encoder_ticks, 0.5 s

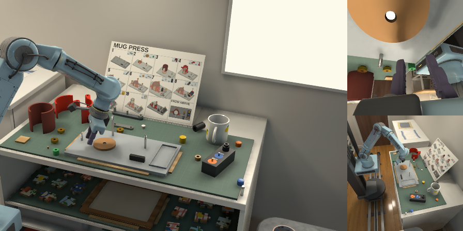R joints 16 33 -25 97 -5 89 -19, 459 -225 931, -19 32 -93, -84 -54 -2, 32. Torso joints 443. Base. Camera -825 -861 1762, 86 22 -46, 27 -96 5
2229,2427,1760,3154,1996,3057,1835,32,443,0,0,2048

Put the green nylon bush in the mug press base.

2077,2265,1759,3406,2011,2717,1905,32,443,0,0,2048
